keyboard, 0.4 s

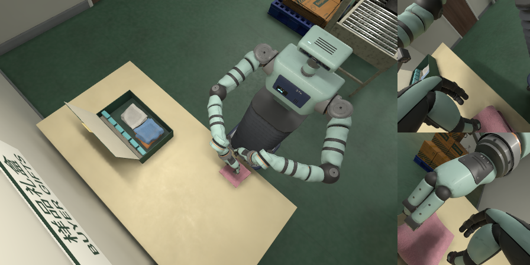R 254 1128 313, 5 100 -5, 72 -7 -69, 38, tips 12 14 104, 18 65 105, 3 65 105. L 309 1129 370, 5 100 -5, 72 -7 -69, 39, tips 13 -14 105, 18 -65 106, 3 -65 105. Base. Camera 1257, 7 91 41, 100 -7 0

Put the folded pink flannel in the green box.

R> a10 f34 w7 L> a5 f34 w4
